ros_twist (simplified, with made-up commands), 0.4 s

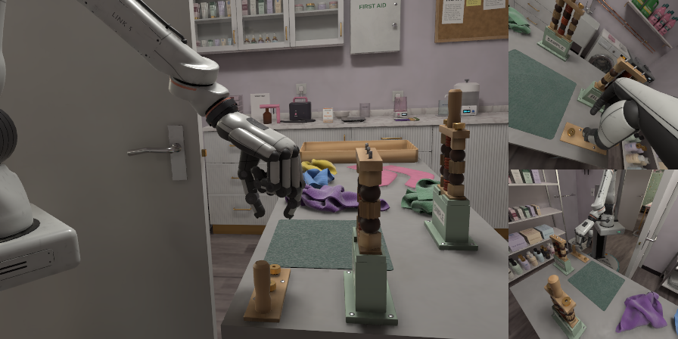R 480 -328 944, 1 -3 -100, 48 -88 3, 20, tips 21 38 176, 22 96 178, 9 62 105, -14 57 94, -31 55 85. Base. Camera -71 -904 1187, 65 74 -20, 74 -67 -5

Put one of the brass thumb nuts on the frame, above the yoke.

twist: {linear: {x: -0.003, y: 0.009, z: -0.183}, angular: {x: 0.01, y: 0.00, z: -0.08}}
gripper: {position: 0.020}
thumb: {thumb_x: 0.000, thumb_y: 0.000, thumb_z: 0.000}
index: {index_x: 0.000, index_y: 0.000, index_z: 0.000}
middle: {middle_x: 0.000, middle_y: 0.000, middle_z: 0.000}
ring: {ring_x: 0.000, ring_y: 0.000, ring_z: 0.000}
little: {little_x: 0.000, little_y: 0.000, little_z: 0.000}
cmd_vel: {linear: {x: 0.000, y: 0.000}, angular: {z: 0.000}}
